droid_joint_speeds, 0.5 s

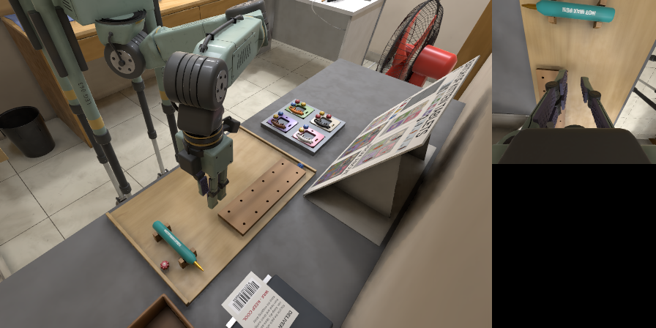R joints -38 108 82 97 -109 -96 20, 716 -111 86, 0 1 -100, -99 -16 0, 24. Torso joints 570. Base. Camera 996 -302 520, -48 50 -72, 70 72 3

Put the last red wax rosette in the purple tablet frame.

[0.64, -0.07, 0.12, -0.50, 0.11, -0.02, 0.51, 0.80, 0.002, 0.000, 0.000, 0.000]
